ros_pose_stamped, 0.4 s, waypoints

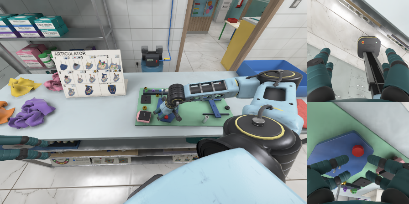R 383 -293 44, 27 0 -96, 0 100 -1, 31, tips 19 -23 109, 19 24 109, -19 23 109, -19 -23 109. L 350 216 275, 0 0 -100, 0 -100 0, 112, tips 19 66 131, 19 -66 131, -19 -66 131, -19 66 131. Base. Head -33 50. Camera 117 -43 574, 54 -35 -76, -55 -84 0
right_pose: {position: {x: 0.3835, y: -0.2931, z: 0.0440}, orientation: {x: -0.002, y: 0.990, z: -0.003, w: 0.138}}
right_gripper: {position: 0.0312}
right_thumb: {thumb_x: 0.0186, thumb_y: -0.0234, thumb_z: 0.1090}
right_index: {index_x: 0.0186, index_y: 0.0241, index_z: 0.1091}
right_middle: {middle_x: -0.0186, middle_y: 0.0228, middle_z: 0.1087}
right_ring: {ring_x: -0.0186, ring_y: -0.0227, ring_z: 0.1088}
left_pose: {position: {x: 0.3500, y: 0.2163, z: 0.2748}, orientation: {x: 1.000, y: 0.001, z: -0.001, w: 0.000}}
left_gripper: {position: 0.1117}
left_thumb: {thumb_x: 0.0186, thumb_y: 0.0661, thumb_z: 0.1310}
left_index: {index_x: 0.0186, index_y: -0.0661, index_z: 0.1310}
left_middle: {middle_x: -0.0186, middle_y: -0.0661, middle_z: 0.1310}
left_ring: {ring_x: -0.0186, ring_y: 0.0661, ring_z: 0.1310}
base: {forward: 0.0000, left: 0.0000, turn_left: 0.000}
head: {pan: -0.580, tilt: 0.868}

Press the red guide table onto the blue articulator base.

right_pose: {position: {x: 0.3832, y: -0.2926, z: 0.0612}, orientation: {x: -0.002, y: 0.991, z: -0.003, w: 0.137}}
right_gripper: {position: 0.0314}
right_thumb: {thumb_x: 0.0186, thumb_y: -0.0232, thumb_z: 0.1088}
right_index: {index_x: 0.0186, index_y: 0.0242, index_z: 0.1094}
right_middle: {middle_x: -0.0186, middle_y: 0.0226, middle_z: 0.1086}
right_ring: {ring_x: -0.0186, ring_y: -0.0228, ring_z: 0.1087}
left_pose: {position: {x: 0.3497, y: 0.2161, z: 0.2750}, orientation: {x: 1.000, y: 0.001, z: -0.001, w: 0.000}}
base: {forward: 0.0000, left: 0.0001, turn_left: 0.000}
head: {pan: -0.575, tilt: 0.868}
